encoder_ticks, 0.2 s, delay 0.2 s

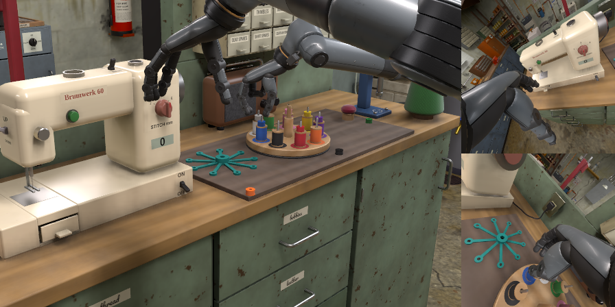R joints 51 49 -44 102 44 -73 44, 669 -147 127, 3 0 -100, 98 18 3, 30, tips 17 24 124, 26 70 125, 6 70 124, -13 40 67. L joints 74 108 -57 105 -88 70 -147, 528 356 295, 0 0 -100, -98 -21 0, 96, tips 17 13 122, 29 -106 123, 6 -107 125, -18 -107 121. Torso joints 640. Camera -10 1158 538, 47 -82 -34, -86 -50 1
2623,2610,1550,3207,2554,1214,2544,30,17,24,124,26,70,125,6,70,124,-13,40,67,2892,3272,1401,3247,1044,2841,381,96,17,13,122,29,-106,123,6,-107,125,-18,-107,121,640

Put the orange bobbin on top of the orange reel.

2634,2537,1477,3268,2485,1182,2621,30,17,24,124,25,70,125,6,70,124,-13,40,67,2892,3272,1401,3247,1044,2841,381,96,17,13,122,29,-106,123,6,-107,125,-18,-107,121,640
